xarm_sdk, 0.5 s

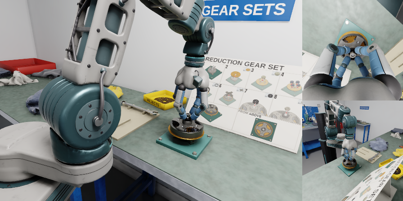R 347 -369 112, 1 0 -100, 62 78 0, 26, tips 0 -22 158, 22 0 157, 0 22 158, -22 0 157. Base. Camera -241 -349 371, 92 17 -36, 20 -98 4
arm.set_servo_cartesian([347.0, -369.5, 112.1, 179.8, 0.2, 141.6])
arm.set_gripper_position(137)
arm.move_thumb(0.0, -22.3, 157.9)
arm.move_index(22.2, 0.0, 157.3)
arm.move_middle(0.0, 22.5, 157.8)
arm.move_ring(-22.1, 0.0, 157.2)
base.move(0.0, 0.0, 0.0)

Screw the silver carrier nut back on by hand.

arm.set_servo_cartesian([347.3, -368.8, 111.7, 180.0, 0.0, 194.8])
arm.set_gripper_position(79)
arm.move_thumb(0.0, -16.3, 156.9)
arm.move_index(17.2, 0.0, 157.3)
arm.move_middle(0.0, 16.5, 156.8)
arm.move_ring(-18.1, 0.0, 157.2)
